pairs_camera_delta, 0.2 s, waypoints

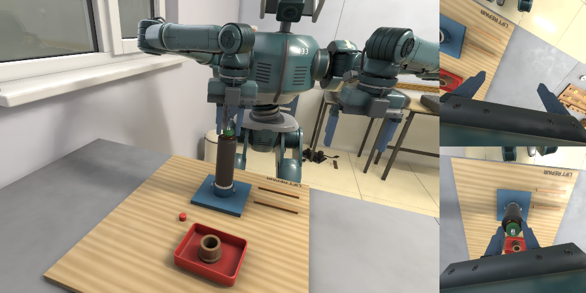R 22 -42 614, -7 89 45, 100 7 2, 36. L 309 -8 563, -7 89 45, 99 10 -5, 110. Base. Camera 456, 7 -89 -45

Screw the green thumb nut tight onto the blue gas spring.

R: position x=+1 y=-1 z=+0 rotation rx=+1.5 ry=-19.5 rz=-9.9 | L: position x=+0 y=+0 z=+0 | base forward=+1 left=+1 turn_left=+0.0
